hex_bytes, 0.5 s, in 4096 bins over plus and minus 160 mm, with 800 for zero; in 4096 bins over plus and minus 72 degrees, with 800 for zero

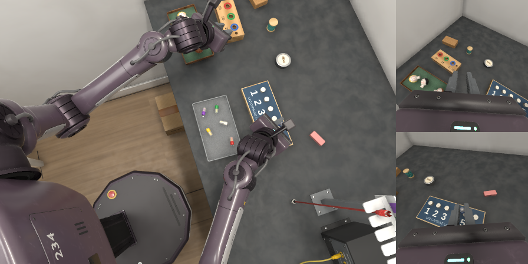R 259 828 196, 57 66 49, 64 1 -76, 10. L 79 739 456, 51 69 50, 72 -4 -69, 20. Camera 1741, 0 98 20, 100 0 0

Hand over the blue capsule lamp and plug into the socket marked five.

6FD8399877DF7CC80DFFF800800800800800800D04
